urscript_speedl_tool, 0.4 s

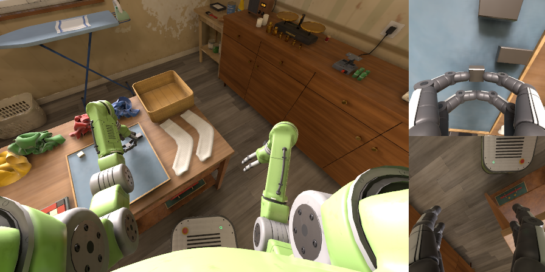R 260 668 277, 0 100 0, -100 0 -8, 126, tips 18 -74 147, 18 74 147, -18 74 147, -18 -74 147. L -390 704 391, 9 99 -10, 74 0 67, 20, tips 18 17 131, 18 -19 131, -18 -6 130, -18 6 130. Base. Camera 739, 0 84 55, 100 0 0

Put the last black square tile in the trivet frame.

speedl(in_tool([0.000, 0.000, 0.000, 0.00, 0.00, 0.00]), a=5) # right
rq_move(0) # right
set_thumb([0.000, 0.000, 0.000]) # right
set_index([0.000, 0.000, 0.000]) # right
set_middle([0.000, 0.000, 0.000]) # right
set_ring([0.000, 0.000, 0.000]) # right
speedl(in_tool([-0.059, -0.140, -0.037, -0.07, 0.00, -0.53]), a=5) # left
rq_move(245) # left
set_thumb([0.000, -0.007, -0.004]) # left
set_index([0.000, 0.007, -0.005]) # left
set_middle([0.000, 0.008, -0.005]) # left
set_ring([0.000, -0.008, -0.005]) # left
set_base([0.000, 0.000, 0.000])
